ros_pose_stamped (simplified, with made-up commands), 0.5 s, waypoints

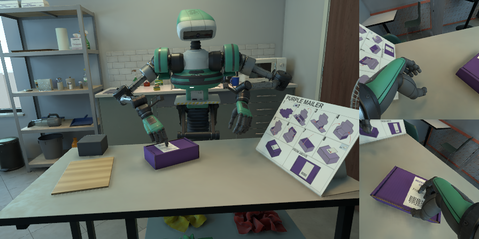R 473 -159 80, -22 23 -95, 86 51 -8, 33, tips 15 12 124, 16 76 125, 7 44 74, -10 41 66, -22 39 59. L 433 165 124, 7 -42 -90, -96 -28 5, 46, tips 15 -17 124, 21 -78 126, 4 -77 125, -12 -78 121, -27 -79 109. Base. Camera 1497 8 456, -96 -8 -25, -7 100 -5
right_pose: {position: {x: 0.4727, y: -0.1590, z: 0.0802}, orientation: {x: -0.494, y: -0.854, z: -0.045, w: 0.156}}
right_gripper: {position: 0.0331}
right_thumb: {thumb_x: 0.0146, thumb_y: 0.0116, thumb_z: 0.1237}
right_index: {index_x: 0.0157, index_y: 0.0758, index_z: 0.1246}
right_middle: {middle_x: 0.0065, middle_y: 0.0436, middle_z: 0.0740}
right_ring: {ring_x: -0.0099, ring_y: 0.0405, ring_z: 0.0663}
right_little: {little_x: -0.0216, little_y: 0.0386, little_z: 0.0594}
left_pose: {position: {x: 0.4332, y: 0.1645, z: 0.1235}, orientation: {x: 0.783, y: -0.582, z: 0.160, w: 0.151}}
left_gripper: {position: 0.0457}
left_thumb: {thumb_x: 0.0147, thumb_y: -0.0166, thumb_z: 0.1242}
left_index: {index_x: 0.0207, index_y: -0.0775, index_z: 0.1256}
left_middle: {middle_x: 0.0039, middle_y: -0.0770, middle_z: 0.1251}
left_ring: {ring_x: -0.0123, ring_y: -0.0776, ring_z: 0.1212}
left_little: {little_x: -0.0270, little_y: -0.0795, little_z: 0.1090}
base: {forward: 0.0000, left: 0.0000, turn_left: 0.000}

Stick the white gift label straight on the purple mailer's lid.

right_pose: {position: {x: 0.4656, y: -0.1624, z: 0.0767}, orientation: {x: -0.494, y: -0.854, z: -0.043, w: 0.158}}
right_gripper: {position: 0.0429}
right_thumb: {thumb_x: 0.0146, thumb_y: 0.0093, thumb_z: 0.1243}
right_index: {index_x: 0.0142, index_y: 0.0915, index_z: 0.1253}
right_middle: {middle_x: 0.0066, middle_y: 0.0435, middle_z: 0.0738}
right_ring: {ring_x: -0.0099, ring_y: 0.0407, ring_z: 0.0664}
right_little: {little_x: -0.0213, little_y: 0.0386, little_z: 0.0588}
left_pose: {position: {x: 0.4337, y: 0.1645, z: 0.1234}, orientation: {x: 0.783, y: -0.582, z: 0.159, w: 0.152}}
left_thumb: {thumb_x: 0.0145, thumb_y: -0.0167, thumb_z: 0.1242}
left_middle: {middle_x: 0.0039, middle_y: -0.0771, middle_z: 0.1251}
left_ring: {ring_x: -0.0122, ring_y: -0.0778, ring_z: 0.1212}
left_little: {little_x: -0.0270, little_y: -0.0796, little_z: 0.1090}
base: {forward: 0.0000, left: 0.0002, turn_left: 0.000}
